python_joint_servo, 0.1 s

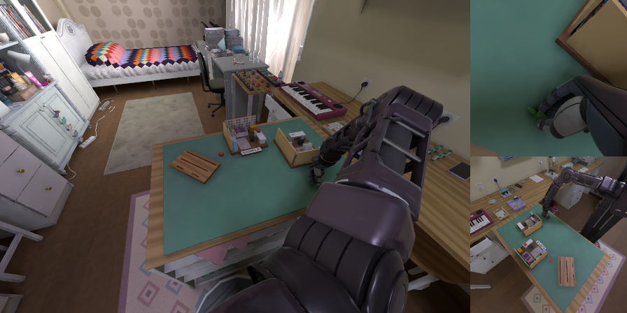R joints -35 107 -39 77 -29 30 158, 204 -571 27, -51 28 -81, 71 -39 -59, 6, tips 12 30 104, 20 48 105, 5 49 105, -9 35 47, -18 36 43. Torso joints 666. Base. Head -38 46. Camera 113 -53 602, 55 -43 -72, -62 -79 0
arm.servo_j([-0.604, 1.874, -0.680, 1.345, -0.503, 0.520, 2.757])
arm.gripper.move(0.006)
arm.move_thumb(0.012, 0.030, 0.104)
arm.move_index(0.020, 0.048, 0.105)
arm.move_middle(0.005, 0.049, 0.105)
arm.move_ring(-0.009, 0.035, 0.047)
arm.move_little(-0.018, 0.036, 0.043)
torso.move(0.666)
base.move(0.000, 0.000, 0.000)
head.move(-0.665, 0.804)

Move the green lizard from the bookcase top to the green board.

arm.servo_j([-0.626, 1.863, -0.653, 1.333, -0.514, 0.522, 2.764])
arm.gripper.move(0.000)
arm.move_thumb(0.013, 0.041, 0.101)
arm.move_index(0.019, 0.043, 0.103)
arm.move_middle(0.005, 0.044, 0.103)
